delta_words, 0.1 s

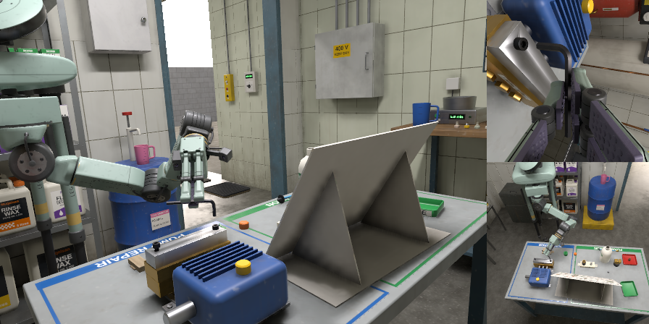R -113 202 662, 5 50 -86, 3 -86 -50, 5. Base. Camera 361, -1 20 98, 100 6 0

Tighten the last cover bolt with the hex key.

R right 0 tipaway 0 close 5 B500500500
